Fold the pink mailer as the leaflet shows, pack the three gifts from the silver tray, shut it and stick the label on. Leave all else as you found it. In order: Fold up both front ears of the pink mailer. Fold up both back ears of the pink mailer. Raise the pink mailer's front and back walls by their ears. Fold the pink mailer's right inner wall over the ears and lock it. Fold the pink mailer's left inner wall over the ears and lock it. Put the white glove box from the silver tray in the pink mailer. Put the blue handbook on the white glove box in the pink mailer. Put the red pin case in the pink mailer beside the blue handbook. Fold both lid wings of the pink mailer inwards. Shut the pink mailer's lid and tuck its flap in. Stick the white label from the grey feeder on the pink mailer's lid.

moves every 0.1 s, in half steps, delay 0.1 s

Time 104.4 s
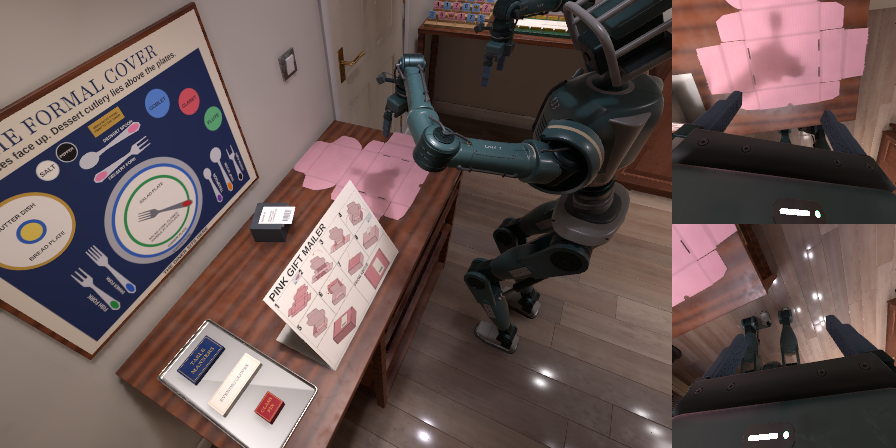C549 R612671555500600500563500578110e679628586 L527675500491599512572498570110e537633420

L512494469485482485500e498504504
L511494475487488487500
L509494480490490491500
L505496488492494496500
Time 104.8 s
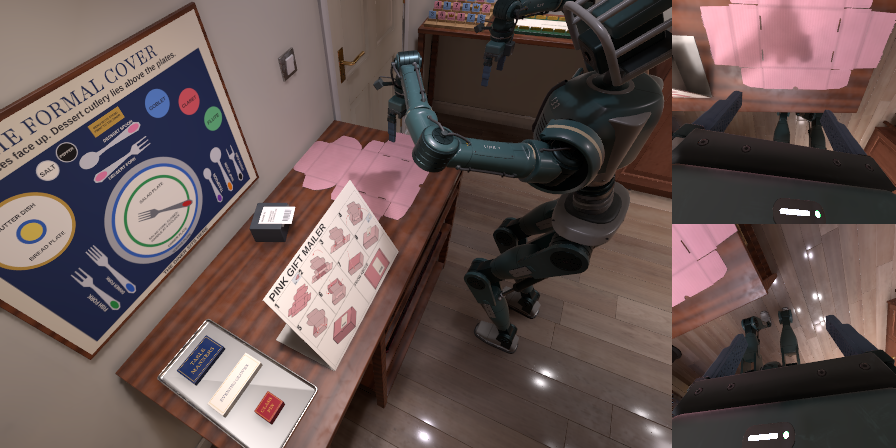C549 R612671555500600500563500578110e679628586 L529674495499600502564499577110e537633420

L502498494
hold
L500500498500500500500
L500500500
hold
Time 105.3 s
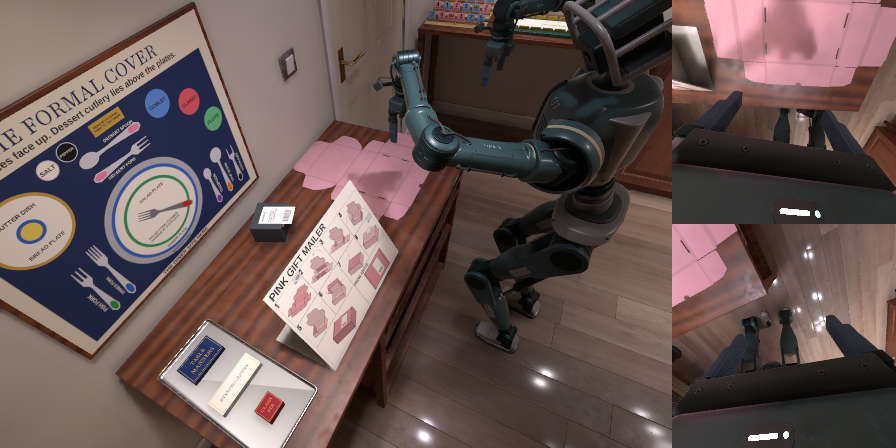C549 R612671555500600500563500578110e679628586 L530674494500600500563500578110e537633420

hold
R498500496498502500500 L500500500
R499500490494506502500
R495502482490510503500
R493502474484514505500
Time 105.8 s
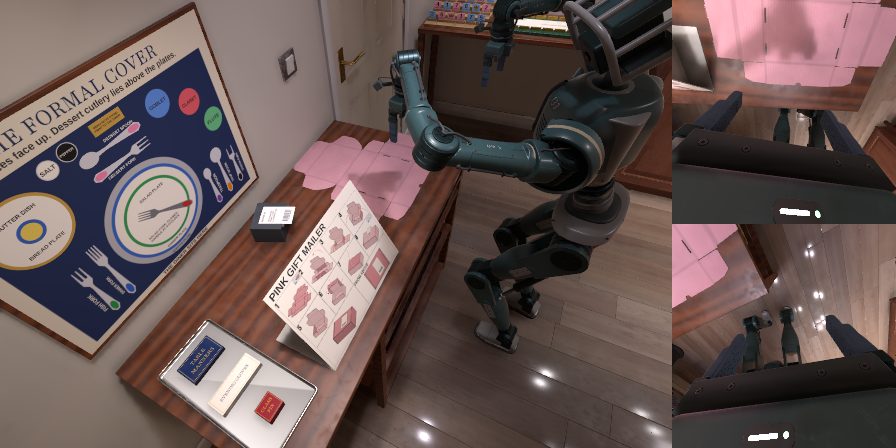C549 R612671553500600497565502576110e679629586 L530674494500600500563500578110e537633421

R492500466480520507500e508502500
R490498457474526507500e512498499
R487494449468532506500e512498499
R485490443462536504500e512502501
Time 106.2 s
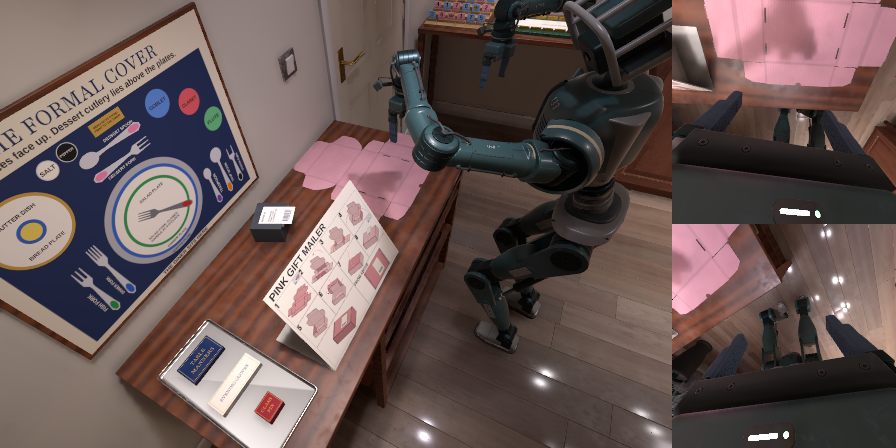C549 R610671546494598481576517563110e681629586 L530674494500600500563500578110e537633421

R483482437458542502500e512504503
R481474433452548499500e514506503
R478466431444552495500e516508503
R473456435438556491500e516506501
